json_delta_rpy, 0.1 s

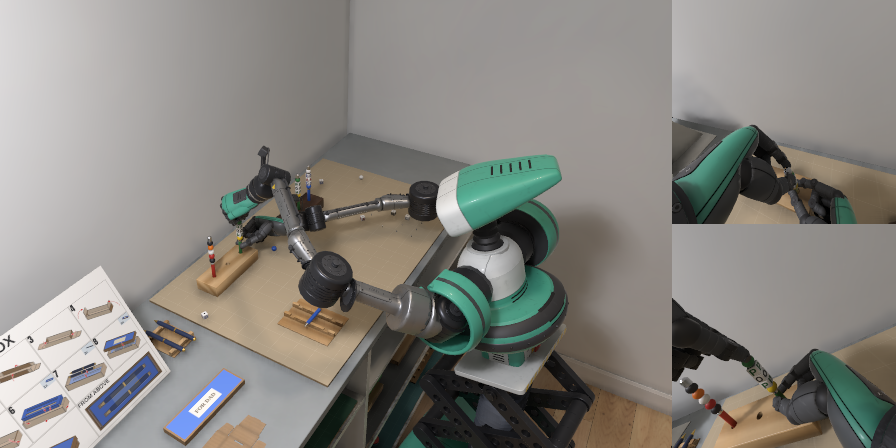R 719 260 75, 17 91 -37, 98 -18 1, 0, tips 16 37 125, 16 56 125, 6 45 63, -10 43 56, -22 42 51. L 716 266 171, 30 -28 -91, -67 -74 1, 1, tips 15 -34 124, 17 -56 125, 6 -44 64, -10 -42 57, -22 -41 51. Base. Camera -311 1120 1092, 51 -63 -58, -78 -63 1

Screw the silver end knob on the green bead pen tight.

{"left": {"rotation": {"roll": 0.0, "pitch": 0.0, "yaw": -9.5}, "middle": {"middle_x": 0.1, "middle_y": -1.1, "middle_z": -0.5}, "little": {"little_x": -0.3, "little_y": -0.9, "little_z": 0.4}}}
